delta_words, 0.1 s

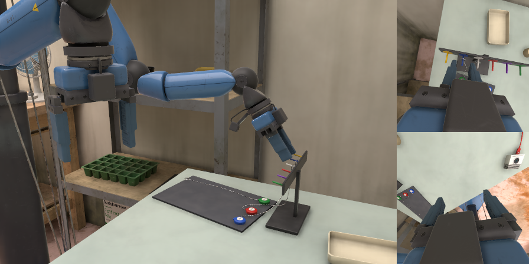R -158 175 525, 0 100 0, -79 0 -61, 94. L 232 323 884, 51 82 -26, -46 0 -89, 30. Camera 478, 0 28 96, 100 1 0

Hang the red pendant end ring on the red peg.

R right 0 L left 15 up 9 near 13 tipaway 0
